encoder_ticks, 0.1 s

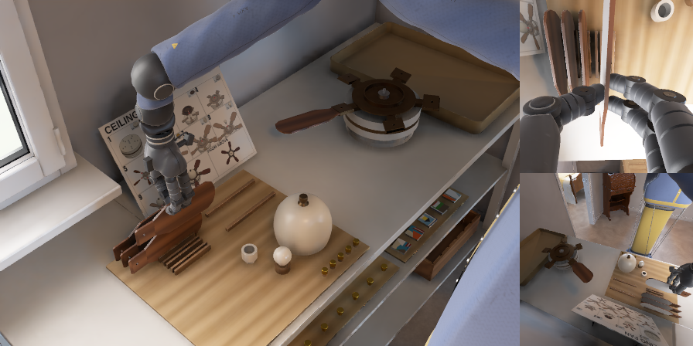R joints 102 2 -122 76 -62 21 -12, 844 108 1015, -4 1 -100, -100 4 4, 0, tips 0 -11 175, 15 9 178, -15 9 177. Torso joints 847. Base. Camera -21 677 1996, 53 -53 -66, -72 -69 -3
3206,2075,663,2914,1345,2282,1909,0,0,-11,175,15,9,178,-15,9,177,847,0,0,2048

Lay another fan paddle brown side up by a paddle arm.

3239,2121,683,2945,1310,2349,1963,0,0,25,151,15,-21,161,-15,-19,162,847,0,0,2048
